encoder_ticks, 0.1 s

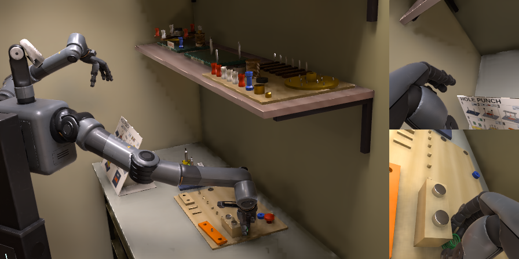R joints -11 67 11 49 110 -65 -79, 316 -725 856, -1 0 -100, 94 34 -1, 26, tips 16 25 124, 25 68 125, 6 68 125, -13 41 67. L joints 81 58 -44 117 70 -101 69, 556 87 1315, 0 0 -100, -100 0 0, 96, tips 17 13 122, 29 -106 123, 6 -107 125, -18 -107 121. Torso joints 743. Base. Camera -1045 -1360 1779, 81 49 -33, 49 -87 -7
1926,2814,2176,2604,3303,1308,1145,26,16,25,124,25,68,125,6,68,125,-13,41,67,2975,2705,1544,3376,2849,893,2836,96,17,13,122,29,-106,123,6,-107,125,-18,-107,121,743,0,0,2048

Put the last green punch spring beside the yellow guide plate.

1924,2815,2177,2606,3303,1309,1145,19,16,30,124,25,62,125,6,64,125,-13,41,66,2975,2705,1544,3376,2849,893,2836,96,17,13,122,29,-106,123,6,-107,125,-18,-107,121,743,0,0,2048
